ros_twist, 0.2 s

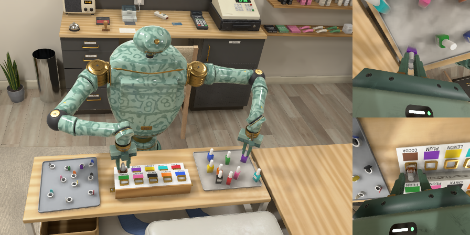R 438 -118 77, 1 0 -100, -18 98 0, 34. L 379 489 70, 0 0 -100, -55 -83 0, 14. Base. Camera 1553 -163 1268, -76 18 -62, 15 98 9

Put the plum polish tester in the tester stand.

right_twist: {linear: {x: -0.004, y: -0.012, z: 0.104}, angular: {x: 0.00, y: 0.00, z: 0.00}}
right_gripper: {position: 0.034}
left_twist: {linear: {x: 0.000, y: -0.003, z: 0.129}, angular: {x: 0.00, y: 0.00, z: 0.02}}
left_gripper: {position: 0.000}
cmd_vel: {linear: {x: 0.000, y: 0.000}, angular: {z: 0.00}}
